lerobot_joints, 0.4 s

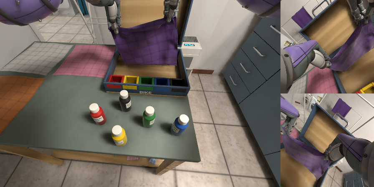R joints 126 29 -71 89 60 -75 42, 658 -48 232, 17 5 -98, 94 27 18, 0, tips 15 37 126, 20 52 126, 4 51 126, -13 47 122. L joints 127 42 -78 100 59 -75 53, 634 131 196, 15 -1 -99, -98 10 -15, 0, tips 15 -36 125, 21 -51 126, 5 -50 125, -12 -47 121. Torso joints 318. Base. Head 5 52. Camera 190 7 392, 61 5 -79, 9 -100 0
{"right_j1.pos": 126.0, "right_j2.pos": 29.1, "right_j3.pos": -71.0, "right_j4.pos": 88.6, "right_j5.pos": 59.8, "right_j6.pos": -74.6, "right_j7.pos": 42.5, "right_grip.pos": 0, "right_thumb_x.pos": 14.8, "right_thumb_y.pos": 37.1, "right_thumb_z.pos": 125.5, "right_index_x.pos": 20.0, "right_index_y.pos": 51.9, "right_index_z.pos": 126.0, "right_middle_x.pos": 3.7, "right_middle_y.pos": 50.9, "right_middle_z.pos": 125.9, "right_ring_x.pos": -12.8, "right_ring_y.pos": 47.1, "right_ring_z.pos": 121.6, "left_j1.pos": 126.7, "left_j2.pos": 42.5, "left_j3.pos": -77.8, "left_j4.pos": 100.2, "left_j5.pos": 58.7, "left_j6.pos": -75.2, "left_j7.pos": 53.2, "left_grip.pos": 0, "left_thumb_x.pos": 15.4, "left_thumb_y.pos": -36.4, "left_thumb_z.pos": 125.2, "left_index_x.pos": 20.6, "left_index_y.pos": -51.3, "left_index_z.pos": 125.9, "left_middle_x.pos": 4.6, "left_middle_y.pos": -50.3, "left_middle_z.pos": 125.2, "left_ring_x.pos": -12.1, "left_ring_y.pos": -47.1, "left_ring_z.pos": 121.2, "t1.pos": 318.2, "forward.pos": 0.0, "left.pos": 0.0, "turn_left.pos": 0.0, "pan.pos": 5.0, "tilt.pos": 52.0}

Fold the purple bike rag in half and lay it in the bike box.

{"right_j1.pos": 125.5, "right_j2.pos": 29.3, "right_j3.pos": -71.2, "right_j4.pos": 90.1, "right_j5.pos": 59.5, "right_j6.pos": -75.2, "right_j7.pos": 43.8, "right_grip.pos": 0, "right_thumb_x.pos": 17.3, "right_thumb_y.pos": 59.5, "right_thumb_z.pos": 117.4, "right_index_x.pos": 19.5, "right_index_y.pos": 37.5, "right_index_z.pos": 120.9, "right_middle_x.pos": 4.3, "right_middle_y.pos": 44.5, "right_middle_z.pos": 122.8, "right_ring_x.pos": -12.8, "right_ring_y.pos": 47.0, "right_ring_z.pos": 121.6, "left_j1.pos": 125.5, "left_j2.pos": 43.7, "left_j3.pos": -78.0, "left_j4.pos": 102.7, "left_j5.pos": 58.1, "left_j6.pos": -75.3, "left_j7.pos": 54.6, "left_grip.pos": 0, "left_thumb_x.pos": 16.7, "left_thumb_y.pos": -57.3, "left_thumb_z.pos": 117.2, "left_index_x.pos": 19.5, "left_index_y.pos": -38.0, "left_index_z.pos": 120.7, "left_middle_x.pos": 4.8, "left_middle_y.pos": -45.4, "left_middle_z.pos": 122.9, "left_ring_x.pos": -12.0, "left_ring_y.pos": -47.8, "left_ring_z.pos": 121.1, "t1.pos": 318.2, "forward.pos": 0.0, "left.pos": 0.2, "turn_left.pos": 0.0, "pan.pos": 5.1, "tilt.pos": 52.0}
